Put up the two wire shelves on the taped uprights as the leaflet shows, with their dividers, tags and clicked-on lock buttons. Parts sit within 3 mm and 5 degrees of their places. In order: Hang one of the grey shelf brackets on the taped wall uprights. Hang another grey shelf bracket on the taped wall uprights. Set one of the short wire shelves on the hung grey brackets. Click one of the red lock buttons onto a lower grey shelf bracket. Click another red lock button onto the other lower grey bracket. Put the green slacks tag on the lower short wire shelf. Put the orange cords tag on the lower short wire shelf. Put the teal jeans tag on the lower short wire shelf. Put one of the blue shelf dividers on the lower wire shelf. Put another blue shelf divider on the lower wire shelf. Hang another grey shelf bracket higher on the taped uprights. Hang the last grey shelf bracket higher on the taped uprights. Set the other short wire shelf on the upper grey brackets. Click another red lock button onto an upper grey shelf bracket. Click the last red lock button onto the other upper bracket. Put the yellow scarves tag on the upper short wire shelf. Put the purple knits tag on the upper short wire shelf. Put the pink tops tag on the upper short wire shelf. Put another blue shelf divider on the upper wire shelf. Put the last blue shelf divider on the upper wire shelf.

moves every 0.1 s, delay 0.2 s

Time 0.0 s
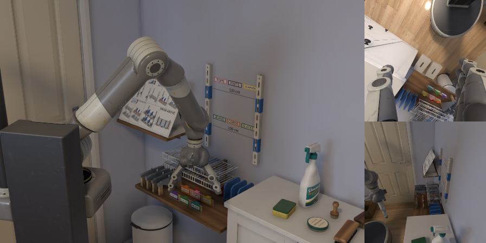C519 R509705645500600500403500524152t500408676i530590678m500590678r470590678e472566586

hold
R500497500
R500490500e500491500
R500482500e500482500
R500477500e499477500
R500476500e498477499
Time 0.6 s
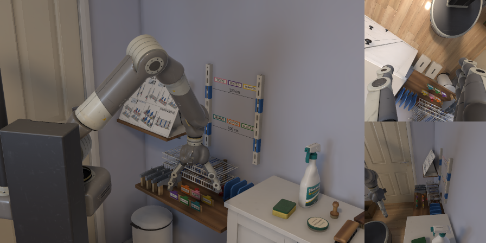C519 R509699645500600500403500524152t500408676i530590678m500590678r470590678e471562586

R500477500e499478499
R500483500e502481501
R500492500e504488501
hold
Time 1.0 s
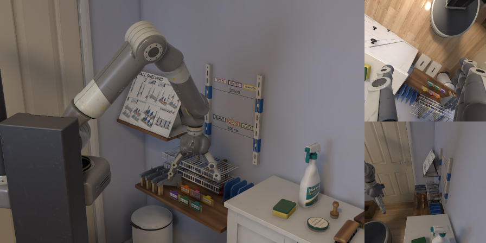C519 R509690645500600500403500524152t500408676i530590678m500590678r470590678e471552586

hold
hold
hold
hold
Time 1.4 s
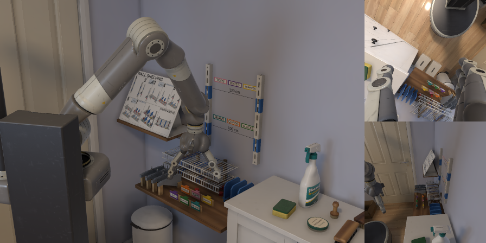C519 R509690645500600500403500524152t500408676i530590678m500590678r470590678e472552586

B505500500
B517500499
B530500498
B542500497
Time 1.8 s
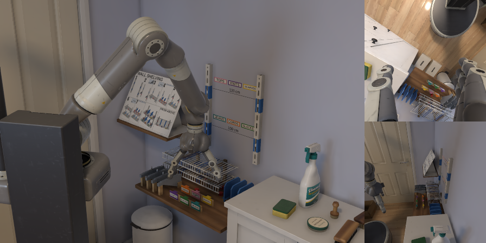C519 R510690647500600500403500524152t500408676i530590678m500590678r470590678e473551589

B552500497
B558500496
R500500501 B561500496
B561500496
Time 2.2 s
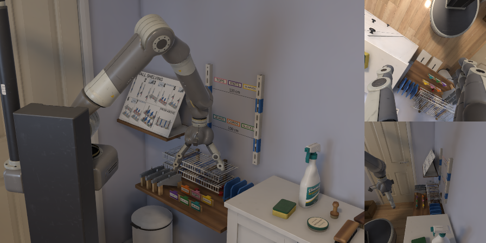C519 R516690668500600500403500525152t500408676i530590678m500590678r470590678e478551609

B557500496
B550500496
B540500497
B529500498
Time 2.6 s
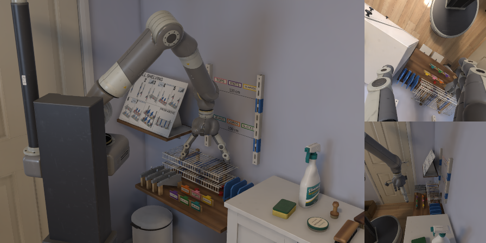C519 R524690693500600500404500526152t500408676i530590678m500590678r470590678e485551632

B516500499
hold
hold
hold
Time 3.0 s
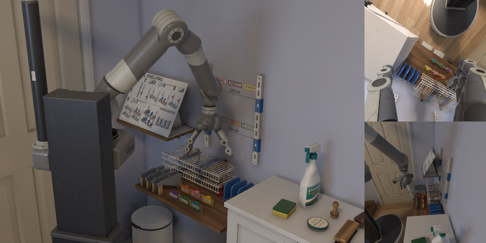C519 R526690698500600500404500527152t500408676i530590678m500590678r470590678e487552640

hold
hold
hold
hold
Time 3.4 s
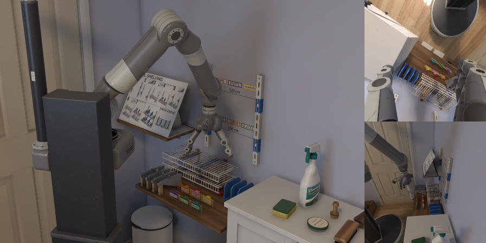C519 R526690698500600500404500527152t500408676i530590678m500590678r470590678e487551640

R498505505500501500500t500508500i500492500m500492500r500492500
R496511510500502500500t500512500i500488500m500488500r500488500
R494515513500503500500t500511500i500489500m500489500r500489500
R493515513500504500500t500508499i500490499m500490499r500490499
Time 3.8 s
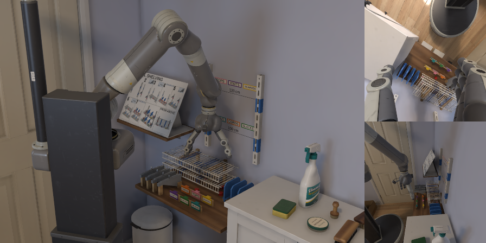C519 R525693701500600500404500529140t500417677i530580679m500580679r470580679e488553642

R492515514500504499500t500507499i500489499m500489499r500489499
R492515515501503499500t500507500i500489500m500489500r500489500
R492515516501503500500t500507500i500488500m500488500r500488500
R492515515501504501500t500507500i500488500m500488500r500488500
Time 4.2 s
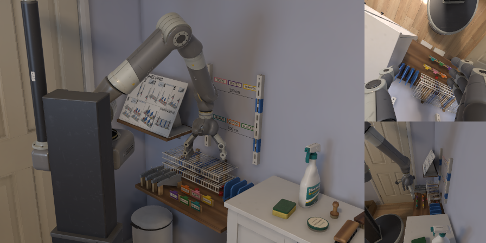C519 R521700707500600500406500534118t500425676i530567678m500567678r470567678e491556648

R492514516502504500500t500508499i500488500m500488500r500488500
R491514516502503500500t500509499i500488500m500488500r500488500
R490513516502503501500t500509499i500488500m500488500r500488500
R491513516502503501500t500510500i500488500m500488500r500488500
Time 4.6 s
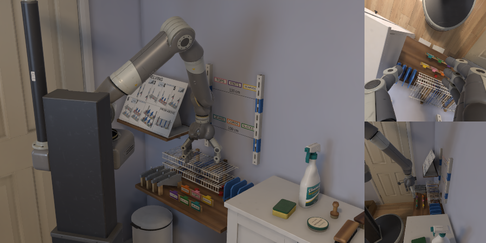C519 R518706714500600502408499539097t500433676i530554678m500554678r470554678e494560655

R491513516502503501500t500511500i500488500m500488500r500488500
R490512516502504501500t500511500i500488500m500488500r500488500
R490511516502504501500t500511500i500488500m500488500r500488500
R490511517502503501500t500512500i500488500m500488500r500488500
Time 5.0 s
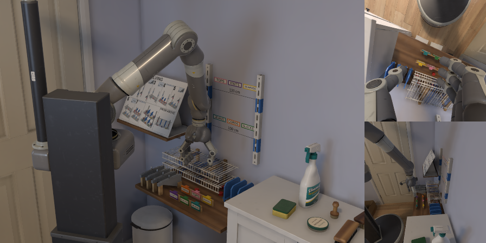C519 R514712721498600505410496544071t500445676i530539678m500539678r470539678e496564660

R490512517503503501500t500512500i500488500m500488500r500488500
R490511517503503501500t500512500i500488500m500488500r500488500
R490510517503503501500t500512500i500495500m500495500r500495500
R489510517503503501500t500512500i500495500m500495500r500495500
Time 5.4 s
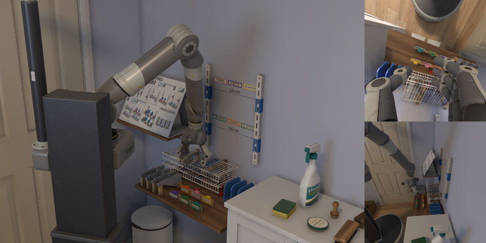C519 R510717728497600509412493548044t500458676i530525678m500525678r470525678e498568666

R490510517503503501500t500512500
R490510517502504501500t500512500
R490510517502503501500t500504499i500497499m500497499r500497499
R490510517503503501500t500515495i500491497m500491497r500491497
